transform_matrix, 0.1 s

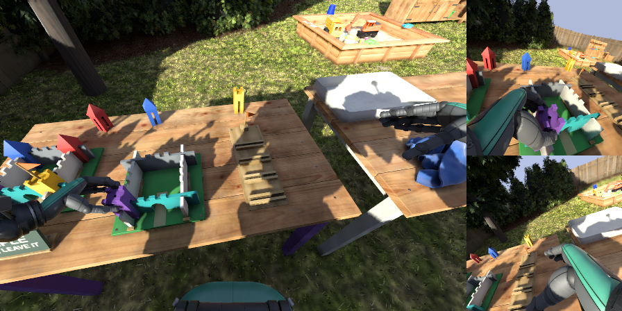R 416 -337 300, 14 81 -57, 98 -18 -1, 96, tips 15 -12 123, 21 106 124, 4 106 125, -13 107 122, -28 104 102. L 368 312 116, 14 -75 -65, -99 -16 -2, 39, tips 17 -15 125, 22 -70 125, 5 -70 126, -13 -86 122, -28 -88 109. Base. Head 0 41. Camera 147 0 550, 64 0 -77, 0 -100 0
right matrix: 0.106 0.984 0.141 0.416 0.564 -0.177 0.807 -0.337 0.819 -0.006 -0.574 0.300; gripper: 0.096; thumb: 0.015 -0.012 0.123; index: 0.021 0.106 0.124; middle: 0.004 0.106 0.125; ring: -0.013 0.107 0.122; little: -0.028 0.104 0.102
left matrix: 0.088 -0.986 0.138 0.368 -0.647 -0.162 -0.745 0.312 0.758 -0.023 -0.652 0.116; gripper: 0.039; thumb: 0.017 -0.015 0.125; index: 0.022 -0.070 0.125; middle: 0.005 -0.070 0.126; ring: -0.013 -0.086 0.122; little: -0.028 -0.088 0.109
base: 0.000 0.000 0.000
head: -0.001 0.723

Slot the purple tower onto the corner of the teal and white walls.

right matrix: 0.107 0.984 0.141 0.416 0.564 -0.177 0.807 -0.337 0.819 -0.007 -0.574 0.300
left matrix: 0.089 -0.986 0.138 0.368 -0.648 -0.163 -0.744 0.312 0.757 -0.023 -0.653 0.107; gripper: 0.025; thumb: 0.018 -0.027 0.123; index: 0.022 -0.062 0.124; middle: 0.005 -0.065 0.124; little: -0.027 -0.087 0.109
